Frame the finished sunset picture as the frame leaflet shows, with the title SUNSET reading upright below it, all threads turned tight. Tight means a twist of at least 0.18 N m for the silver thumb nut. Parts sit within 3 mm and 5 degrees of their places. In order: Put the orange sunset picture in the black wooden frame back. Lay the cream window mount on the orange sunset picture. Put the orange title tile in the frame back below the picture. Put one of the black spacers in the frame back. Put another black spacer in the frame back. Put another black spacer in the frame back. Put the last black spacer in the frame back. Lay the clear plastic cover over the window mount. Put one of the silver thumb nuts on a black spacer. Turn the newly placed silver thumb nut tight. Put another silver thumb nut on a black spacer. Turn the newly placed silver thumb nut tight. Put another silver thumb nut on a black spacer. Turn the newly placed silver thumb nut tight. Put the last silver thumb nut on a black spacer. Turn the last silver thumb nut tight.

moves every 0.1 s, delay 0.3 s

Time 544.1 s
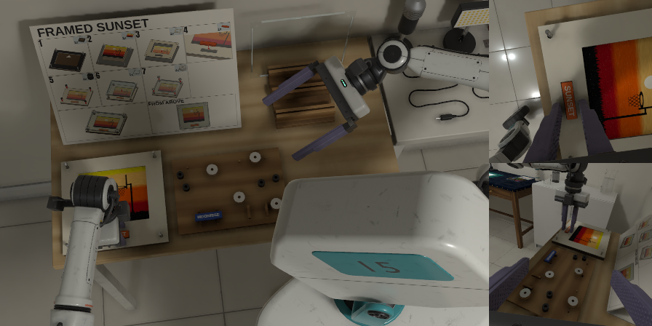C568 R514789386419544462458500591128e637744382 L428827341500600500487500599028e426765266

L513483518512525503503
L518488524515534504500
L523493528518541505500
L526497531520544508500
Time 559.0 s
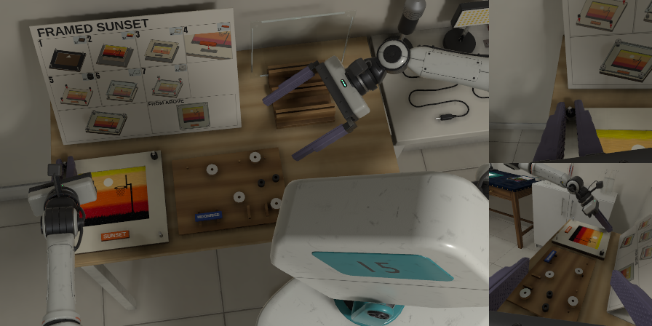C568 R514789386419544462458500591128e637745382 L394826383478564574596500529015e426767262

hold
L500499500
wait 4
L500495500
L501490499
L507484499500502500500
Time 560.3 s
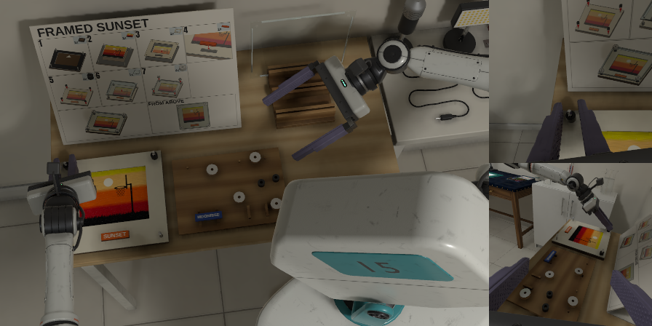C568 R514789386419544462458500591128e637745382 L396821383479564574596500527024e425765260

L556498497502516499500e498497490
L559500497502516499500e499499491
L559500496502516499500
L559500496502517499500
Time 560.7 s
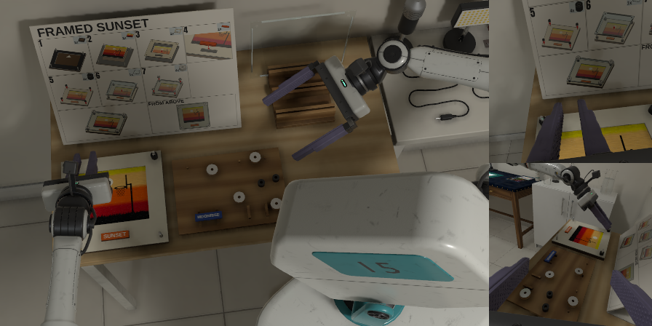C568 R514789386419544462458500591128e637744382 L414816382493563578599499510024e424763254

L559499496502517499500
L560500496501517500500
L560500495501516500503
L559499495502516499500
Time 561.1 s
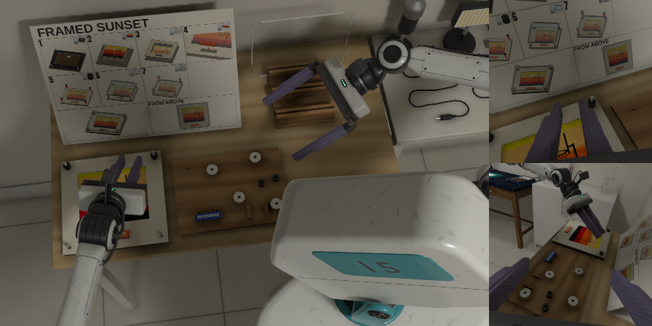C568 R514789386419544462458500591128e637744382 L440815380512560579599499486027e424764253

L558500495502517499504e502502510
L559500495502517499500e502501514
L558499495501516499500
L558499494501516499500
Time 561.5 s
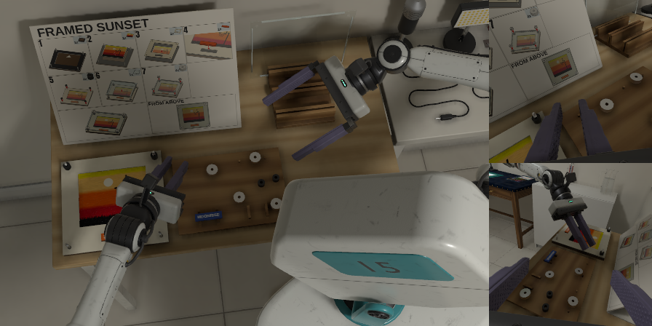C568 R514789386419544462458500591128e637744382 L466815377531558575593499462027e425766256

L556499494502516499500
L549500494502514499500
L540500495501511500500
L528500496500508500500
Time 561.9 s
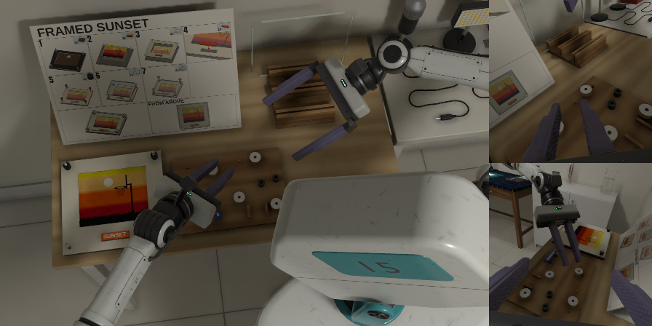C568 R514789386419544462458500591128e637744382 L491815375549556567581499441031e427769263

L517500498500505500500
L507500499
hold
hold
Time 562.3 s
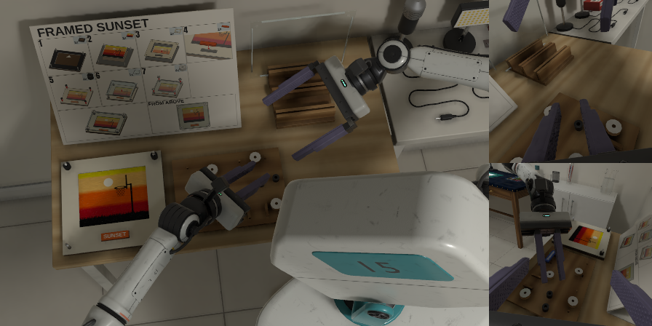C568 R514789386419544462458500591128e637744382 L506815373559555559571500430031e430770268

hold
L500504501
L499509501500500500495
L500515500
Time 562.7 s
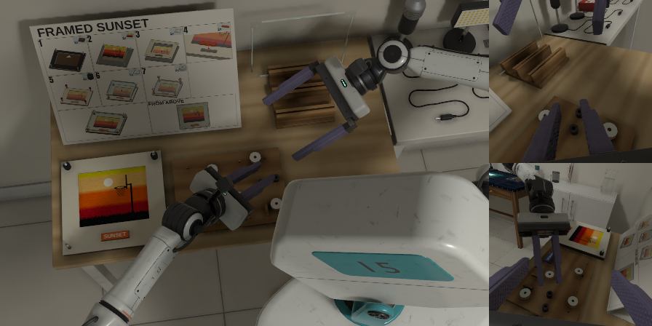C568 R514789386419544462458500591128e637744382 L507815373559555559570500429031e430770268

L500519500
L500521500
L500520500
L500514500
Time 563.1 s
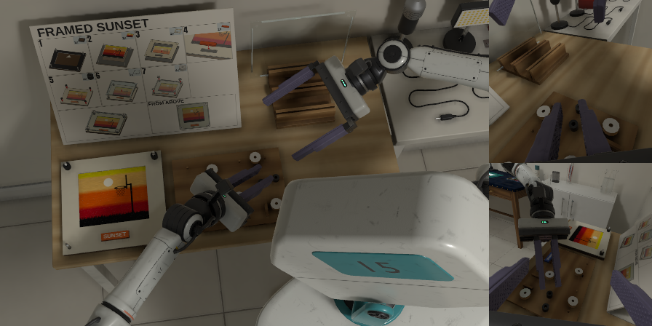C568 R514789386419544462458500591128e637744382 L507821373559555559570500429026e431773268

L499508500
hold
hold
L500500500500500500487
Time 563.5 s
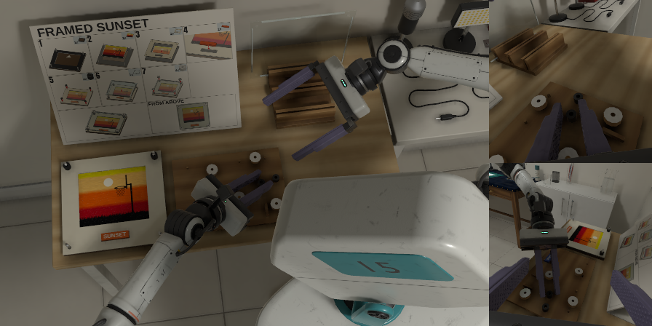C568 R514789386419544462458500591128e637744382 L507827373559555559570500429026e433776268

hold
hold
hold
hold
hold
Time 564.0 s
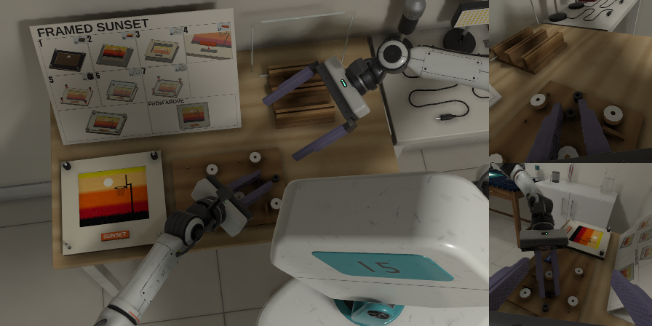C568 R514789386419544462458500591128e637744382 L507828373559555559570500429014e433776268

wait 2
L500495500
L499489500
L495483497500499500500
L489480493500498500500
L479479489500496500500
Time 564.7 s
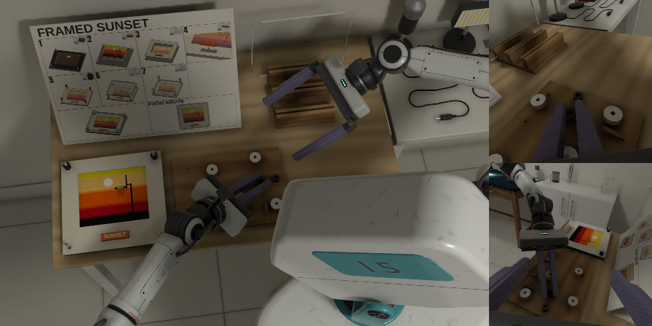C568 R514789386419544462458500591128e637744382 L507826373559555559570500429015e433775268

L470482484500495499500e485483473
L462489478500493499500
L455495474500492500500
L452498473500491500500
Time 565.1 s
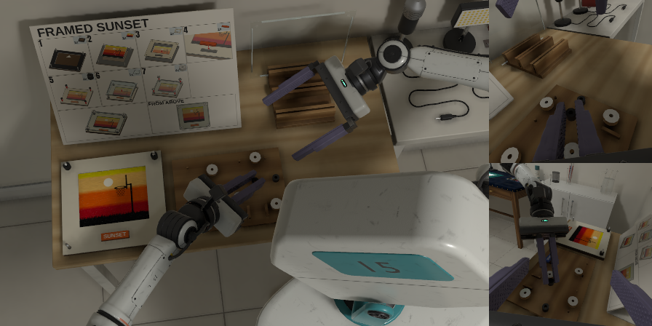C568 R514789386419544462458500591128e637744382 L500818369557555561573500432015e427769260

L452498474500491500500
L453498473500491500500
L453498473500492500500
L455501475500492500500
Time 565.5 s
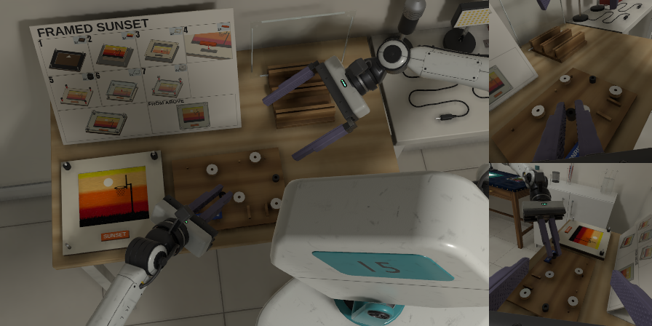C568 R514789386419544462458500591128e637744382 L480815358548555568582500442015e423762241

L458503478500492500500
L467505482500494500500
L477507487500496500500
L488507493
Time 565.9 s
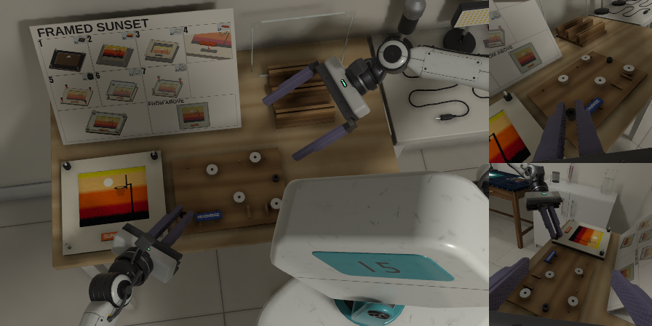C568 R514789386419544462458500591128e637744382 L460815347539555574588500453015e424755225

L495506498500499500500
hold
hold
hold
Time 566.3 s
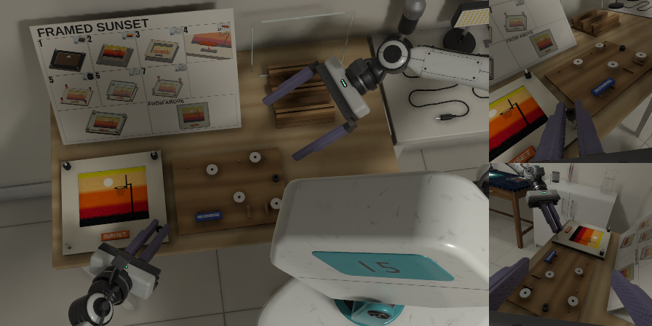C568 R514789386419544462458500591128e637744382 L452817342535555576591500458015e425754221

hold
L500501500
L500503500
L500505499
L500505499
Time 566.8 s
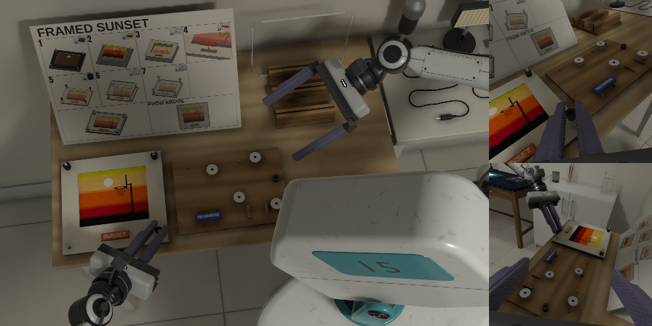C568 R514789386419544462458500591128e637744382 L452818342535555576591500458015e425754221

L500506500
L500506500
L500506500
L500506500
